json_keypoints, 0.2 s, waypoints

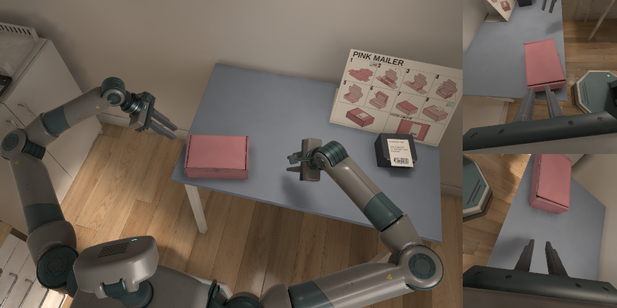R 602 -287 126, 32 37 -87, 91 13 39, 30. L 613 144 159, 10 -56 -82, -98 -18 0, 27. Base. Camera -22 -260 1207, 49 15 -86, 24 -97 -3
{"right": {"points": [563.1, -332.2, 229.9, 579.1, -290.5, 115.8, 624.4, -284.0, 135.4]}, "left": {"points": [600.5, 211.6, 257.8, 589.5, 140.0, 159.3, 635.7, 148.3, 159.3]}, "base": [0.0, 0.0, 0.000]}

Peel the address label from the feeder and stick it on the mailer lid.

{"right": {"points": [564.9, -398.9, 224.1, 593.0, -362.5, 110.5, 636.5, -356.7, 134.0]}, "left": {"points": [601.1, 211.5, 257.5, 589.9, 139.9, 159.0, 636.2, 148.1, 159.1]}, "base": [-0.1, 0.0, 0.000]}
